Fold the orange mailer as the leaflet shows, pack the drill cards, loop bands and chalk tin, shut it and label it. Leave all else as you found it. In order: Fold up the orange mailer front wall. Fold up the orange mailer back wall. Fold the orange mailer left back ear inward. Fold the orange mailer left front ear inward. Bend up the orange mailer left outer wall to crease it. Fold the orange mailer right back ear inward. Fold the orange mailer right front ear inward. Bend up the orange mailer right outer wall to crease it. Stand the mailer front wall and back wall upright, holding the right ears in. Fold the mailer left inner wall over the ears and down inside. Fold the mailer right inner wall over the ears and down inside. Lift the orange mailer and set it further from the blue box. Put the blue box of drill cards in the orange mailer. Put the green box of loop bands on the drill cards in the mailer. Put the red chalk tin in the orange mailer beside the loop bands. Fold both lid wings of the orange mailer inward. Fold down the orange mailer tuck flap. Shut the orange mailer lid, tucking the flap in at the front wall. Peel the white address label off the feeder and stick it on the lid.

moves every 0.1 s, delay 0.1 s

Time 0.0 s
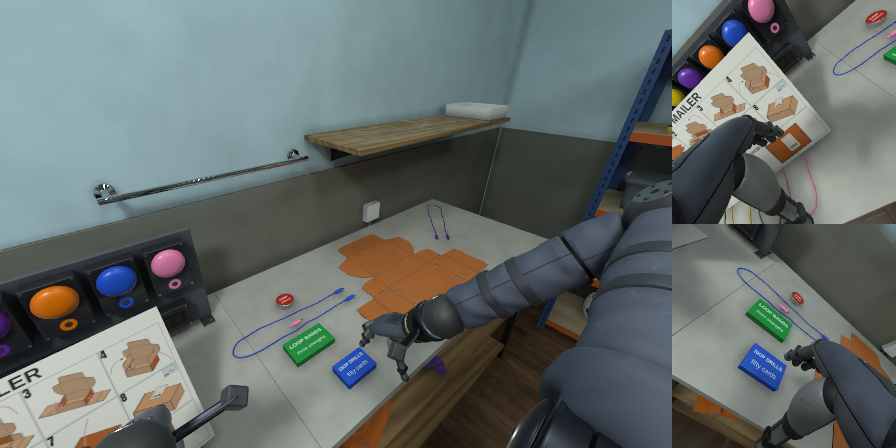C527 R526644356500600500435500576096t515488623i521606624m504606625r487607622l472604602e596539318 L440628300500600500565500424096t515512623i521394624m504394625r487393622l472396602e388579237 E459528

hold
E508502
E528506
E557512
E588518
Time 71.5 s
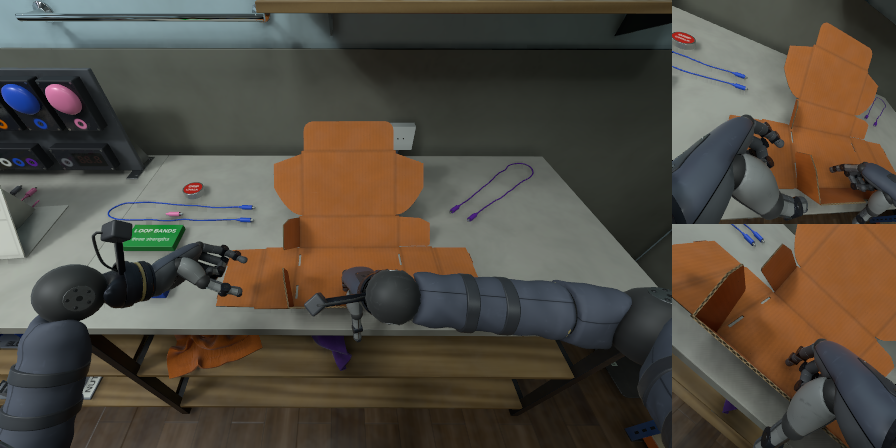C545 R508636320494600496483503598067t516488623i515596626m506544574r490540566l479539560e595584285 L455610323587549501516475404047t515495625i515411625m506456574r490460566l479461560e406626233 E510545

R506487500513502503500t500504501i500504499 L478515498488490492500
R507487499516502504500t500504501i500505499e512502491 L479515498488490492500
R507488499517501504500t500509502i500499500m500500499r500501499l500500499e511503490 L478516499488489492500
R506488500518501504500t500502501i500505499m499500500r500501500l500501500e510506489 L477516499488489493500
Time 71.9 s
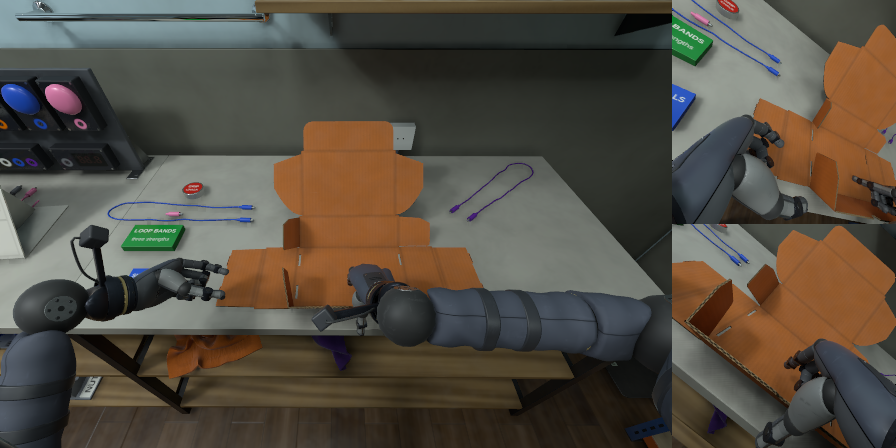C545 R510630321490598514485484598061t515494625i515595627m506544574r490540566l479539560e599585282 L445616323592538508526456414047t515495625i515411625m506456574r490460566l479461560e408626227 E510545

R506489499517502504500t500506501i500497500m500500499r500500499l500500499e509508489 L479516499488489493500
R506489499517502504500t500513502i500490501m500500497r500500497l501500497 L482517499487489492500
R506489500516502503500t500518502i500485502l501500497 L485519499487490492500
R503490505509501502500i500491500m500500497r500500497l501501497 L490521499488490492500
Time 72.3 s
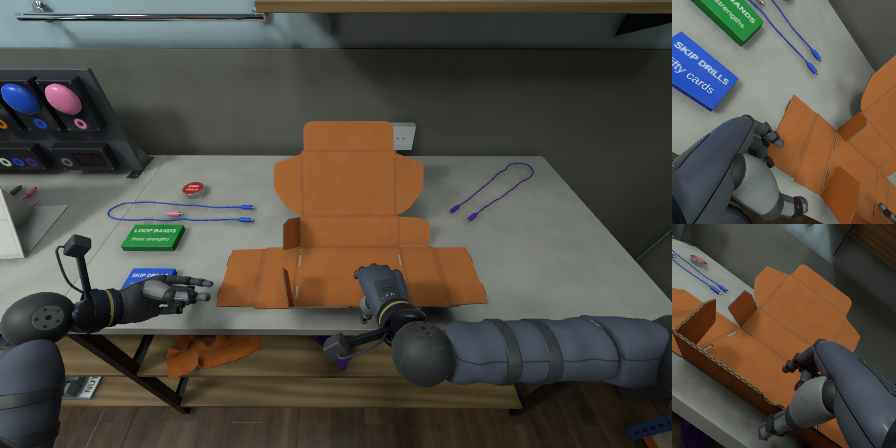C545 R512625322485591540489459590043t515506627i516583629m506544572r490540563l479539557e603588277 L436623323594530517533437430047t515495625i515411625m506456574r490460566l479461560e409626223 E510545

R501490511501500501500t500507500m500500497r500500497l501501498 L494520498489490492500
R500488513495500500500i500499500m500500497l500500498 L497513499493494495500
R500486511491500500500t500509498i500493499m500500497r500501497l500500498
R500485510489500500500t499491497i499510497m500500502r500500505l500499505e499479511
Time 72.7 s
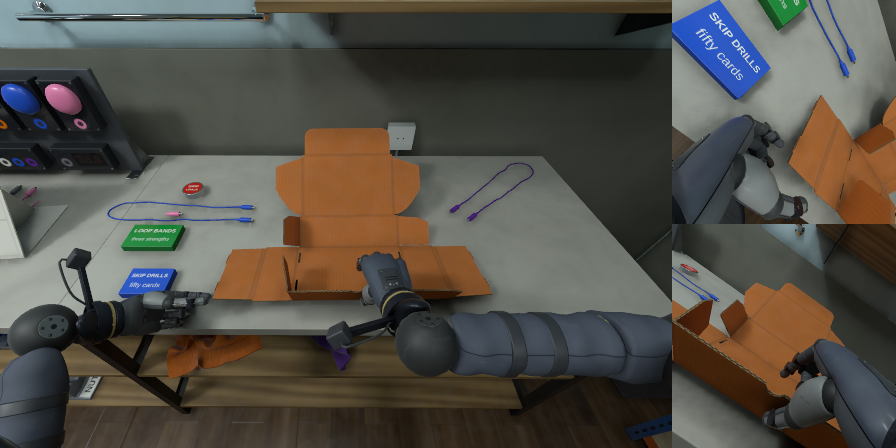C545 R513620326485591540490459591030t515516627i516578629m506544568r490540560l479540555e604586277 L434630323594524524533425442047t515495625i515411625m506456574r490460566l479461560e412627221 E510545

R500486509490500500500t500483497i499518497e498479511
R499491505494500500500t500477498i500522498m500500506e499489506
Rt500486499i500512499m500500505r500500502
hold
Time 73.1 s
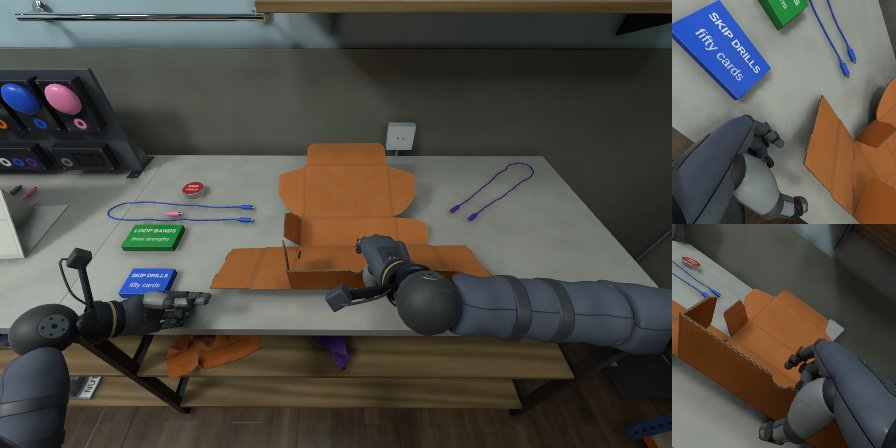C545 R513616328484595529490470595056t515499625i515596626m506544572r490540565l479539560e604579281 L434630323594524524533426442047t515495625i515411625m506456574r490460566l479461560e412627221 E510545

Rt500499500
hold
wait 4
L504493500500499500500
L509487501
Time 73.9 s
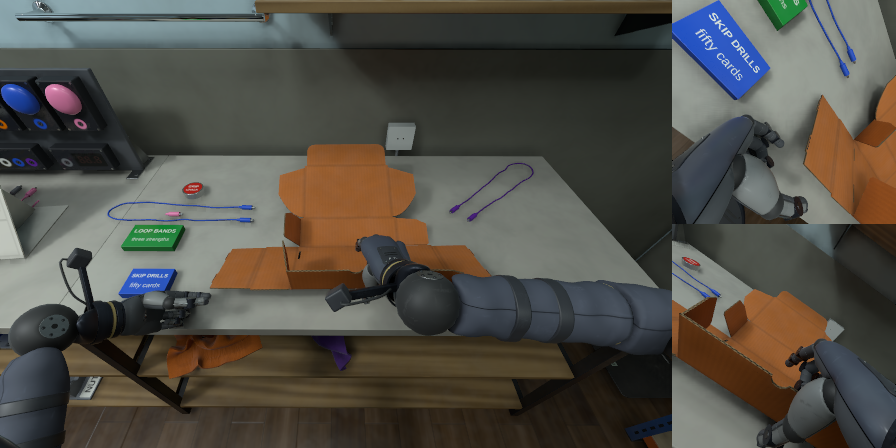C545 R513616328484595529490470595060t515496624i515598626m506544574r490540566l479539560e604579281 L434630323594524524533426442047t515495625i515411625m506456574r490460566l479461560e412627221 E510545

L511485502
R501501499 L511486502
R501508496503500499500 L513491501
R501515491506500499500 L515498500
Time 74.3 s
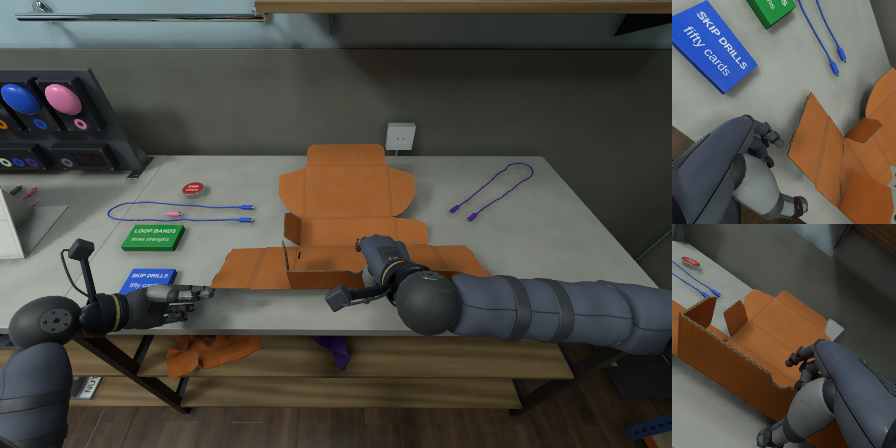C545 R513616328485595529490470595060t515496624i515598626m506544574r490540566l479539560e604579281 L438624323594524524534426442047t515495625i515411625m506456574r490460566l479461560e412627223 E510545

R501519489508499500500 L511510497503499500500
R502518489507499500500t500504500i500496500 L506518495506499500500
R504515490497499498500t500508500i500492500e502503496 L502513496505500500500
R506511493487499497500t500506501i500495501m500500499r500500499l500500499e503490503 L500505498
